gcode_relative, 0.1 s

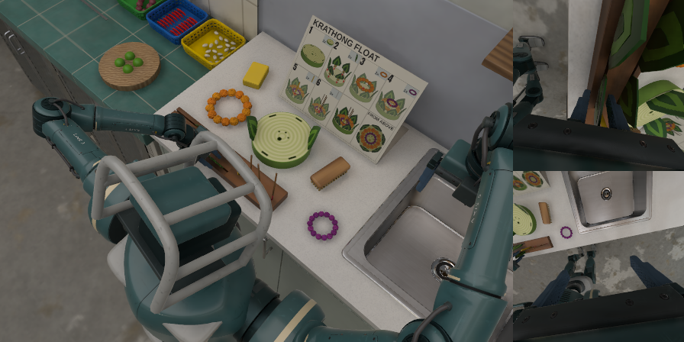R 372 -305 1456, 0 0 -100, 0 -100 0, 110. L 362 308 964, 32 -27 -91, 94 -3 34, 30. Base. Camera -86 -271 2109, 38 34 -86, 66 -75 0

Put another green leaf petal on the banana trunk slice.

G4 P0
